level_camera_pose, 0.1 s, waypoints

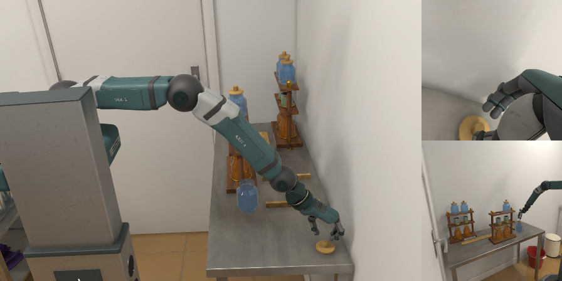R 274 784 935, 7 98 17, 91 0 -41, 29, tips 15 24 124, 24 69 126, 6 69 125. Base. Camera 847, -4 43 90, 100 9 0
R568696484507598517591500459029t500500500i500500500m500500500 B500500500

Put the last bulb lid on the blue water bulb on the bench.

R569697483508598516591500459030m500500501 B499500500
